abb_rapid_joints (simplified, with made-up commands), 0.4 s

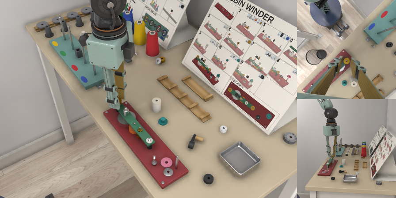R joints 17 32 116 0 32 -144, 670 -197 894, 0 0 -100, 79 61 0, 34. Torso joints 57. Camera 358 -846 1602, 39 59 -71, 83 -56 -1
MoveAbsJ [17.1,32.4,116.1,-0.3,31.5,-144.3], v10, fine, tool0;
g_MoveTo 34.2;
Set_torso [57.3];

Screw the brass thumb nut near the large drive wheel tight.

MoveAbsJ [17.1,32.3,116.1,-0.3,31.6,-145.1], v10, fine, tool0;
g_MoveTo 14.2;
